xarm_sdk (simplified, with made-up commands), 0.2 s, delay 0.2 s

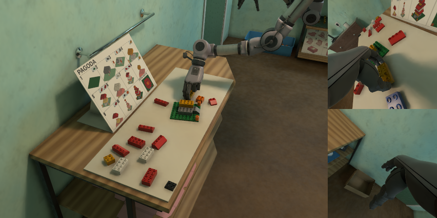R 401 -303 993, 1 -10 -100, 100 1 1, 96, tips 15 -12 123, 26 105 124, 5 106 125, -16 106 122, -40 102 103. L 491 477 790, 0 0 -100, 2 -100 0, 58, tips 15 -11 124, 24 -83 125, 5 -84 125, -11 -40 60, -27 -37 55. Base. Camera 94 1635 1583, 34 -73 -59, -91 -42 0
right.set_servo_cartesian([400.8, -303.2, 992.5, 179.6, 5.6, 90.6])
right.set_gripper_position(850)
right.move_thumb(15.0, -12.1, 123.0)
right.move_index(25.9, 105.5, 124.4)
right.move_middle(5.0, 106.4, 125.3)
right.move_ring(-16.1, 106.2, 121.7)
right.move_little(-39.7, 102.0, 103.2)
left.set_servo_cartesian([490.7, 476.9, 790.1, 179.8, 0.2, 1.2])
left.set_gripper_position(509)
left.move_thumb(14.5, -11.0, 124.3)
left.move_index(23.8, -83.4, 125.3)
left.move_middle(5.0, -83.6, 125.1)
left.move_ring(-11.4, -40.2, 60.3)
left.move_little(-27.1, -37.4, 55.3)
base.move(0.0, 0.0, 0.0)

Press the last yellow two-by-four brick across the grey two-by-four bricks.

right.move_thumb(15.0, -12.0, 123.1)
right.move_index(25.9, 105.4, 124.4)
right.move_ring(-16.1, 106.2, 121.8)
left.set_servo_cartesian([489.8, 480.8, 817.7, 179.8, 0.2, -1.1])
left.set_gripper_position(377)
left.move_thumb(18.1, -44.7, 116.7)
left.move_index(22.8, -66.0, 123.3)
left.move_middle(5.0, -65.8, 121.1)
left.move_ring(-11.4, -40.7, 57.7)
left.move_little(-27.1, -37.9, 53.5)
base.move(0.0, 0.1, 0.0)
